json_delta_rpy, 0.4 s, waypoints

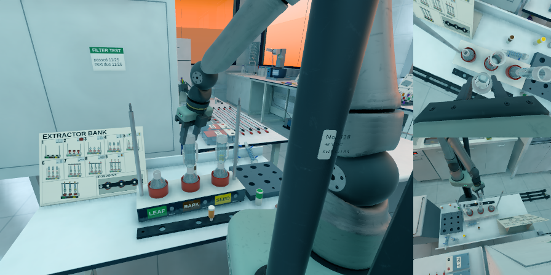R 355 329 315, 25 23 -94, 68 -73 0, 41. Base. Camera -281 272 569, 93 0 -36, 0 -100 1

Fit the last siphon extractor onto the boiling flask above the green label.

{"arm": {"position": {"x": 22.9, "y": 100.5, "z": 7.3}, "rotation": {"roll": 0.4, "pitch": 0.0, "yaw": -4.8}, "grip": 0.27}, "base": {"forward": 0.0, "left": 0.1, "turn_left": 0.0}}
